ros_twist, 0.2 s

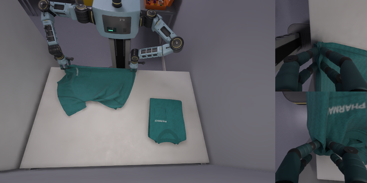R 254 -439 52, -8 0 -100, 100 1 -8, 0, tips 19 -5 129, 19 12 132, -19 28 131, -19 -28 131. L 260 135 48, -8 0 -100, 100 0 -8, 0, tips 19 4 131, 19 -12 131, -19 -13 131, -19 4 132. Base. Camera 963 75 1056, -43 9 -90, 1 100 9

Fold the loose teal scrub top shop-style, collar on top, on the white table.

right_twist: {linear: {x: 0.000, y: 0.000, z: 0.000}, angular: {x: 0.00, y: 0.00, z: 0.00}}
right_gripper: {position: 0.000}
right_thumb: {thumb_x: 0.000, thumb_y: 0.000, thumb_z: 0.000}
right_index: {index_x: 0.000, index_y: 0.000, index_z: 0.000}
right_middle: {middle_x: 0.000, middle_y: 0.000, middle_z: 0.000}
right_ring: {ring_x: 0.000, ring_y: 0.000, ring_z: 0.000}
left_twist: {linear: {x: 0.000, y: 0.000, z: 0.000}, angular: {x: 0.00, y: 0.00, z: 0.00}}
left_gripper: {position: 0.000}
left_thumb: {thumb_x: 0.000, thumb_y: 0.000, thumb_z: 0.000}
left_index: {index_x: 0.000, index_y: 0.000, index_z: 0.000}
left_middle: {middle_x: 0.000, middle_y: 0.000, middle_z: 0.000}
left_ring: {ring_x: 0.000, ring_y: 0.000, ring_z: 0.000}
cmd_vel: {linear: {x: 0.000, y: 0.000}, angular: {z: 0.00}}
